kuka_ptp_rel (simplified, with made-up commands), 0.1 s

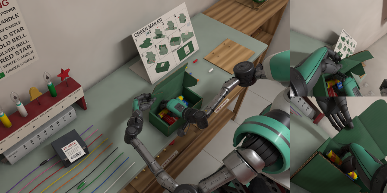R joints 72 -1 -96 90 -5 -95 89, 510 141 49, 53 -12 -84, 85 7 52, 22, tips 15 29 124, 23 66 125, 6 66 125, -11 43 56, -22 42 51. L joints 31 54 -22 88 137 -51 1, 544 202 167, -16 -97 -15, -99 17 -4, 0, tips 16 -43 124, 22 -57 125, 5 -57 122, -12 -56 119, -27 -57 109. Torso joints 220. Base. Camera 9 809 1142, 45 -46 -76, -72 -69 0

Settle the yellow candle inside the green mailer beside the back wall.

R: PTP_REL {A1 -0.01, A2 0.06, A3 -0.09, A4 -0.03, A5 -0.19, A6 0.17, A7 0.17}
R: GRIP(6.7)
